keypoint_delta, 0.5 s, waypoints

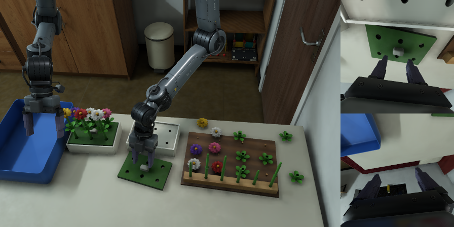R -445 746 574, -7 82 -57, 99 0 -12, 94. L -150 954 583, -11 94 -32, 95 0 -32, 52. Base. Camera 1787, -4 76 65, 100 5 0

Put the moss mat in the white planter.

R500500500 L500541500500500499500500501
